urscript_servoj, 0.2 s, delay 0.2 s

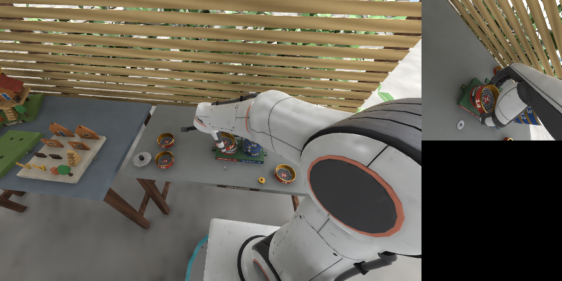R joints -33 2 127 -66 47 56, 521 163 132, -2 -28 -96, 100 -3 -1, 84, tips 21 12 177, 34 117 178, 9 117 178, -14 60 80, -31 60 72. Torso joints 475. Base. Camera 17 167 736, 63 8 -77, 12 -99 0
servoj([-0.5799, 0.0360, 2.2124, -1.1587, 0.8152, 0.9850])
rq_move(99)
set_thumb([0.021, 0.012, 0.177])
set_index([0.034, 0.117, 0.178])
set_middle([0.009, 0.117, 0.178])
set_ring([-0.014, 0.060, 0.080])
set_little([-0.031, 0.060, 0.072])
set_torso([0.475])
set_base([0.000, 0.000, 0.0000])

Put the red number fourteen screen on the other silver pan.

servoj([-0.4914, 0.1195, 2.2020, -1.2279, 0.6695, 1.0717])
rq_move(126)
set_thumb([0.023, 0.041, 0.174])
set_index([0.032, 0.102, 0.177])
set_middle([0.009, 0.103, 0.176])
set_ring([-0.014, 0.061, 0.079])
set_base([0.000, 0.000, -0.0002])
